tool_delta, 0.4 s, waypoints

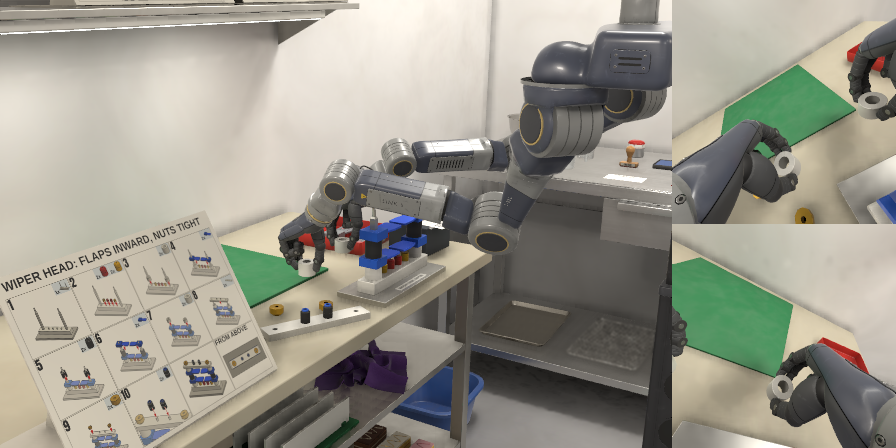R 16 545 1736, -12 98 -13, -73 0 68, 29, tips 15 24 124, 24 68 125, 6 68 125, -10 40 61, -21 40 55. L -60 546 1586, 9 98 15, 83 1 -55, 28, tips 15 -26 124, 24 -68 125, 7 -70 125, -10 -40 61, -21 -40 55. Base. Camera 1509, 0 28 96, 100 0 0

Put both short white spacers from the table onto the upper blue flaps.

R473470412500500501486t501512497i499492498m500495499r500500497l500500497 L545529425500500501485t501488497i499507498m499506498r500500497l500499498 B500500500
